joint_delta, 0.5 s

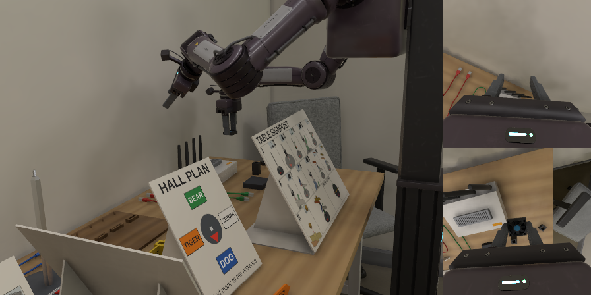R joints 30 0 10 63 -60 -96 56, 569 -215 149, -1 -1 -100, -7 -100 1, 39. L joints 39 33 -48 99 -35 -51 120, 634 73 306, 73 -22 -65, 23 -81 53, 56. Torso joints 908. Base. Camera -179 1246 484, 46 -86 -24, -88 -47 -3

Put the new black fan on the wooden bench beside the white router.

R501496509504490491504490 L500499506504491496504500 T452 B500500500
